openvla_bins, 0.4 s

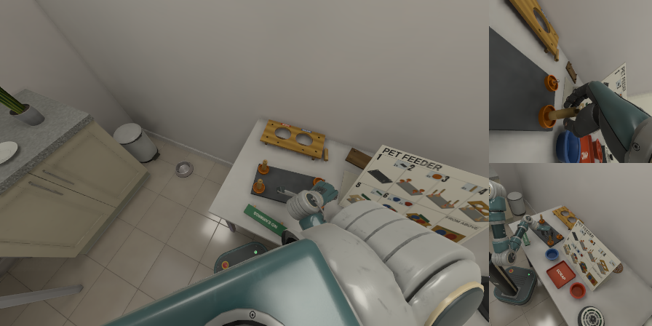R 313 144 657, 47 54 70, 58 -79 22, 18, tips 11 29 123, 25 61 125, 6 64 126, -10 43 56, -22 42 51. Base. Camera 725, 0 -50 -86

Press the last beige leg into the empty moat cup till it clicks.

133 103 103 128 129 144 100 131 123 129 127 137 128 128 135 128 128 126 134 128 127 132 128 128 128
